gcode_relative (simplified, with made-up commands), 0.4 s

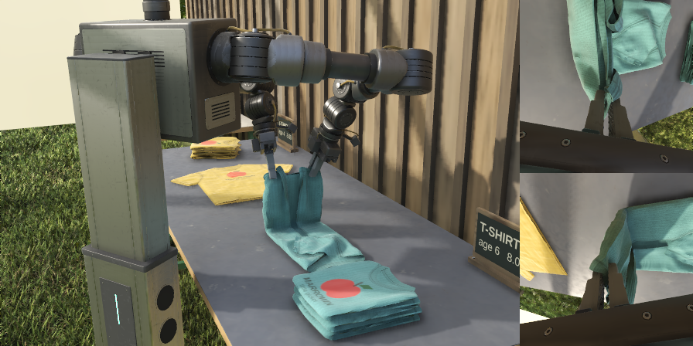R 439 -213 178, 3 44 -90, -57 -73 -37, 8. L 347 -130 179, -25 -32 -92, -76 -52 39, 8. Base. Camera -1007 -968 673, 80 52 -29, 54 -84 -3

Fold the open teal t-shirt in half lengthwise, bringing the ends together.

T1 G91 G1 X8.6 Y18.9 Z0.7 A0.0 B0.0 C2.4 S8.0
T2 G91 G1 X4.5 Y14.4 Z0.0 A0.0 B-0.1 C2.5 S8.1
M100 (base) 0.0 0.0 -2.9
